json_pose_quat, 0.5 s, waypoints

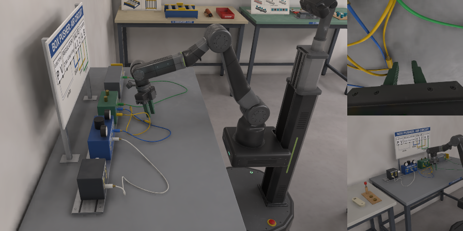R 575 15 34, -22 13 -97, -51 -86 0, 29. Base. Camera 559 1241 791, -7 -84 -53, -100 6 3
{"arm": {"position": [0.575, 0.015, 0.034], "rotation": [0.033, -0.957, 0.260, 0.126], "gripper": 0.029}, "base": [0.000, 0.000, 0.000]}

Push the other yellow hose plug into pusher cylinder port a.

{"arm": {"position": [0.587, 0.040, 0.034], "rotation": [0.034, -0.957, 0.260, 0.125]}}
